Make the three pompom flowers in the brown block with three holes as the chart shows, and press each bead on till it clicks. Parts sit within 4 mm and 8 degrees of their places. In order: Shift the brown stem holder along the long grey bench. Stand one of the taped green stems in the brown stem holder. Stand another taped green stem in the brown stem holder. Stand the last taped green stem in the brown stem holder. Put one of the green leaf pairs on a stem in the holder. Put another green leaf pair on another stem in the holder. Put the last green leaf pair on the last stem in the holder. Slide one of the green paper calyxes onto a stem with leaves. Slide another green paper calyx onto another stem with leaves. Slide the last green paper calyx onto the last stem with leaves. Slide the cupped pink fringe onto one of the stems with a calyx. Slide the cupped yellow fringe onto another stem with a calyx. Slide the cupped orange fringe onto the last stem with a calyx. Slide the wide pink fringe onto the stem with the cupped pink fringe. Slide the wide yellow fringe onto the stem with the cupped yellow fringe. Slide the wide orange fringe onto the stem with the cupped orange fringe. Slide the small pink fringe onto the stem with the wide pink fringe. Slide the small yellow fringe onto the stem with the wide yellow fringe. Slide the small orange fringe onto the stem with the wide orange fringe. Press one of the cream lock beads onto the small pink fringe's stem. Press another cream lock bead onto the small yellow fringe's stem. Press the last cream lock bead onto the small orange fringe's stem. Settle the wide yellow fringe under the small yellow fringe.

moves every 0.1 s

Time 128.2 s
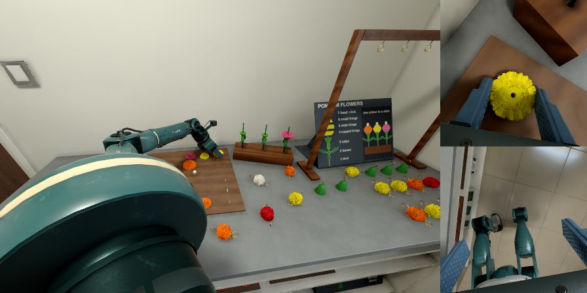C532 R595533250501600500557500418110e594492176 L498621424552582525544500410049e435563345 E555532

L500500500500500500497
hold
L500500500500500500497
L500500500500500500497
L500500500500500500497
L500500500500500500497
L500500500500500500497
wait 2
L500490500500500500497
L501479500
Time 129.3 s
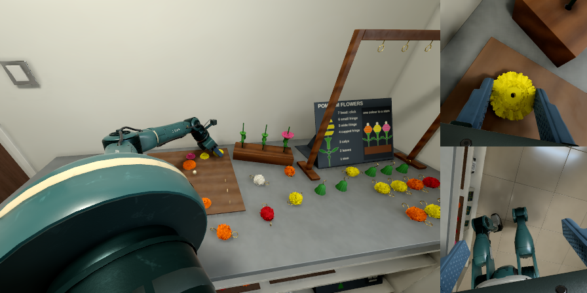C532 R595533250501600500557500418110e594492176 L498618424552582525544500410048e435562345 E555532

L508465499500498500500
L515457497499497500500
L520451496500497500500
L522451496500497500500
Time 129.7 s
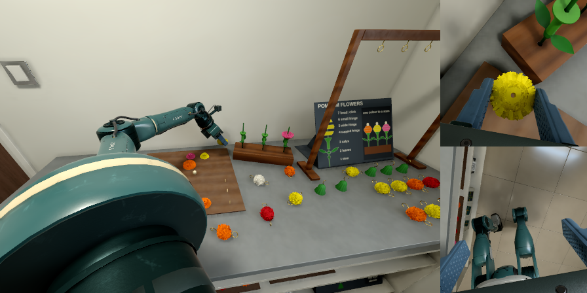C532 R595533250501600500557500418110e594492176 L504600423550582527547500412048e434555346 E555532

L523451495500496500500
L524453495500496500500
L529456494500495500500
L535461494499494499500
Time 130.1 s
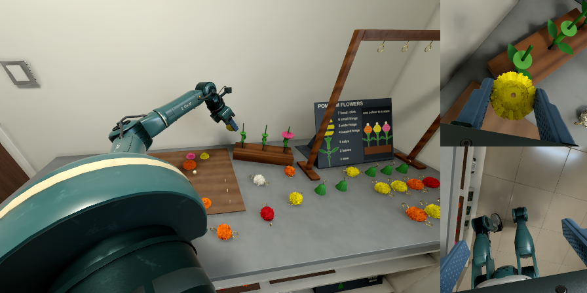C532 R595533250501600500557500418110e594492176 L515581421548582531554500416048e440556349 E555532

L542472492499493499500
L547482491500492500500
L549491490500491500500
L548496490500491500500
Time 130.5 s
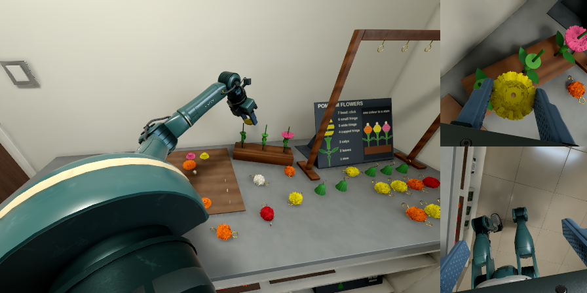C532 R595533250501600500557500418110e594492176 L534574417544582536564499423048e456560353 E555532

L538500492500493500500
L526500495501495500500
L513500497
hold
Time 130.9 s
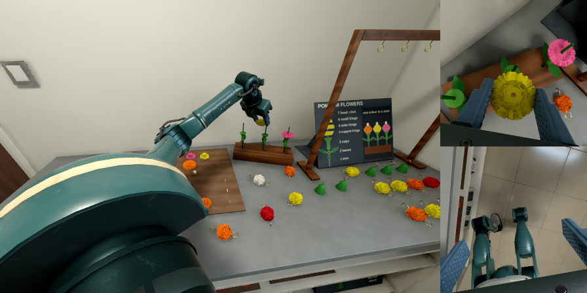C532 R595533250501600500557500418110e594492176 L544574415542582539569500427048e466562354 E555532

L500500500
hold
L500500501
L505501505
L511501510
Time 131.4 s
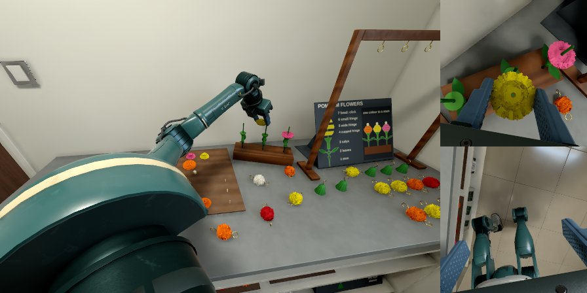C532 R595533250501600500557500418110e594492176 L545574417542582539568500427048e467562354 E555532

L517502515
L518502518
L514505514
L508508507500500500500
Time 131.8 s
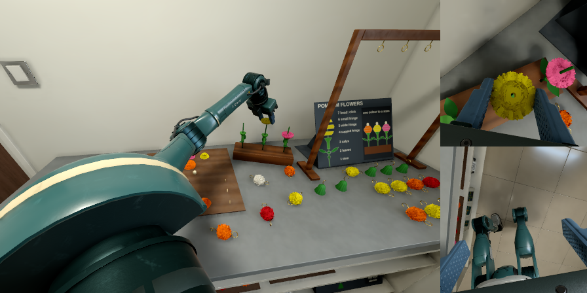C532 R595533250501600500557500418110e594492176 L551576423542582539568500427048e477560355 E555532

L503510503
L501512501
L500520500
L500527500
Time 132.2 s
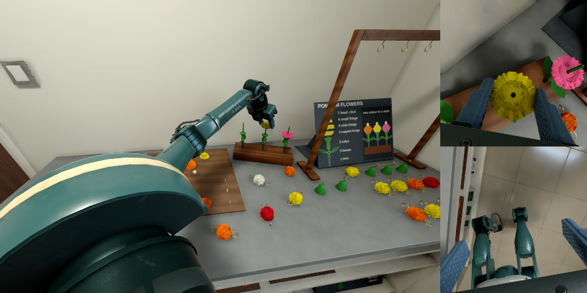C532 R595533250501600500557500418110e594492176 L552583423542582539568500427048e477562354 E555532

L500529501
L500524501
L500514500
hold
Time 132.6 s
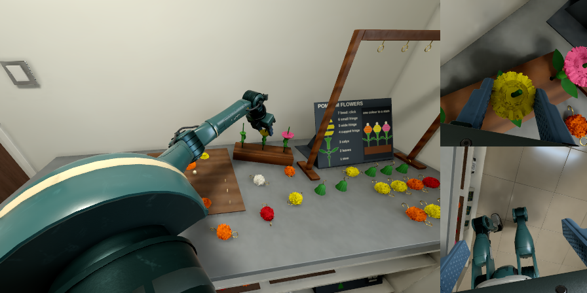C532 R595533250501600500557500418110e594492176 L552591423542582539568500427048e476566353 E555532

hold
hold
L500503500499500500510
hold
hold
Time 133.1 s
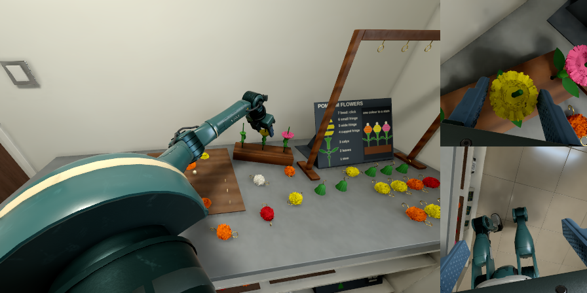C532 R595533250501600500557500418110e594492176 L552592423542582539568499427058e475566353 E555532

hold
L498494497
L494487494e494500500
L487477489
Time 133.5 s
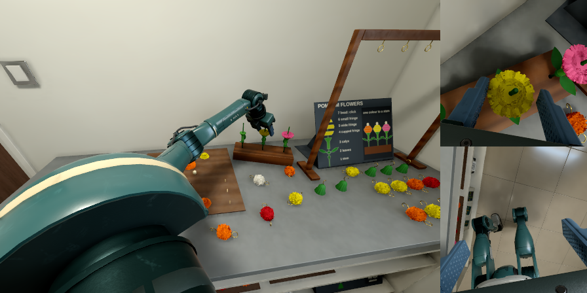C532 R595533250501600500557500418110e594492176 L551589422542582539568499427058e474566353 E555532

L478468484
L468467481500497501500
L459477480500493501500
L451488481499490500500
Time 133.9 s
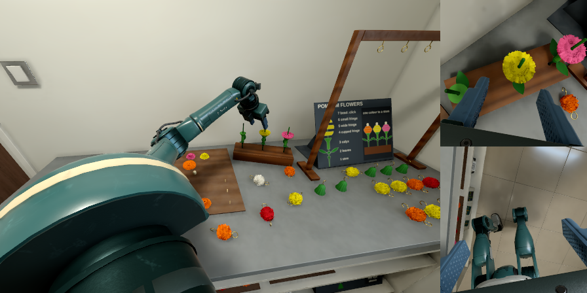C532 R595533250501600500557500418110e594492176 L539577415540582541572500430058e461563353 E555532

L446496483499489500500
L446501485499489500500
L450504486499489500500
L455505486499490500503
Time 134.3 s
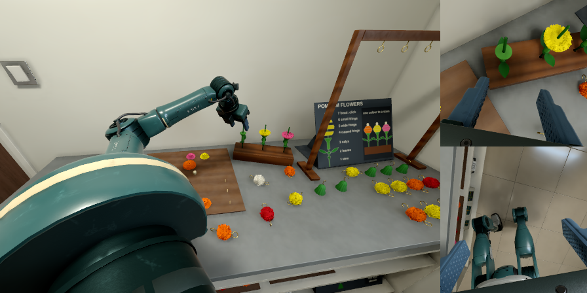C532 R595533250500600500557500418110e594492176 L517577408533582547582500443058e435552347 E555532

L454507485499490500500e457423470
L450511484499489500500
L446515484499488500500
L447518484499488500500
